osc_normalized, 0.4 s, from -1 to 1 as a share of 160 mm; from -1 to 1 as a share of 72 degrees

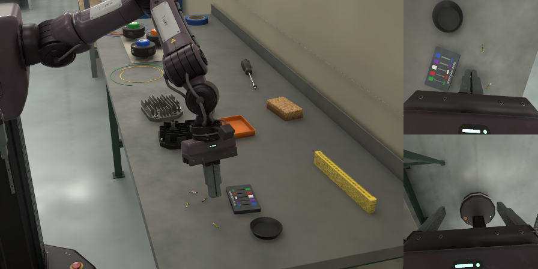R 508 58 197, 0 0 -100, 0 -100 0, 110. L 524 531 43, 29 4 -96, 16 -99 0, 1. Camera 1447 267 673, -86 22 -45, 25 97 -1

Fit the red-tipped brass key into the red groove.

[0.000, 0.000, 0.000, 0.000, 0.000, 0.000, -1.00, -0.057, 0.143, 0.029, -0.001, -0.005, -0.472, 0.99]
